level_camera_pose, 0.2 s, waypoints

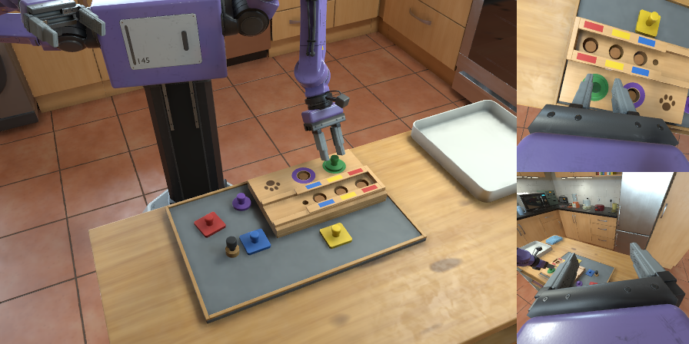R -373 421 881, 74 15 -66, -63 -18 -75, 94. L 157 809 947, 23 84 -48, -90 0 -43, 36. Camera 901, -3 67 74, 100 4 0
R407605470574515434437482425094 L539702487523584452410500457036

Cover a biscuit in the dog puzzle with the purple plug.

L503696471506588452401500488042
